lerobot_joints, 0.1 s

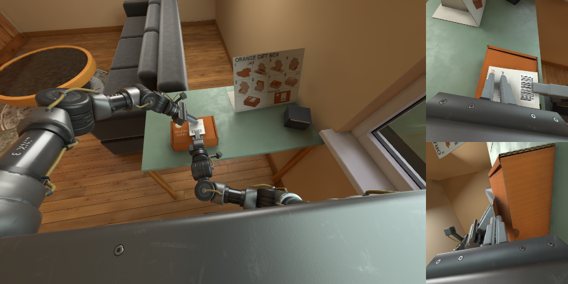R joints 18 -3 -73 81 67 -26 -82, 550 25 99, 98 6 -20, -20 -1 -98, 0. L joints 76 16 -111 59 -24 29 -121, 637 30 100, 4 -71 -70, -100 -5 0, 13. Torso joints 789. Base. Head -6 58. Camera 119 -7 710, 53 -5 -85, -10 -99 0
{"right_j1.pos": 17.9, "right_j2.pos": -2.5, "right_j3.pos": -73.5, "right_j4.pos": 80.9, "right_j5.pos": 66.7, "right_j6.pos": -26.5, "right_j7.pos": -82.1, "right_grip.pos": 0, "left_j1.pos": 76.5, "left_j2.pos": 15.8, "left_j3.pos": -111.2, "left_j4.pos": 59.0, "left_j5.pos": -24.4, "left_j6.pos": 28.7, "left_j7.pos": -120.6, "left_grip.pos": 12, "t1.pos": 788.7, "forward.pos": 0.0, "left.pos": 0.0, "turn_left.pos": 0.0, "pan.pos": -5.9, "tilt.pos": 58.0}

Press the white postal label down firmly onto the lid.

{"right_j1.pos": 17.8, "right_j2.pos": -2.4, "right_j3.pos": -73.5, "right_j4.pos": 80.9, "right_j5.pos": 66.7, "right_j6.pos": -26.5, "right_j7.pos": -82.0, "right_grip.pos": 0, "left_j1.pos": 75.7, "left_j2.pos": 15.4, "left_j3.pos": -111.4, "left_j4.pos": 58.0, "left_j5.pos": -23.9, "left_j6.pos": 28.7, "left_j7.pos": -121.1, "left_grip.pos": 12, "t1.pos": 788.8, "forward.pos": 0.0, "left.pos": 0.0, "turn_left.pos": 0.0, "pan.pos": -5.9, "tilt.pos": 58.0}
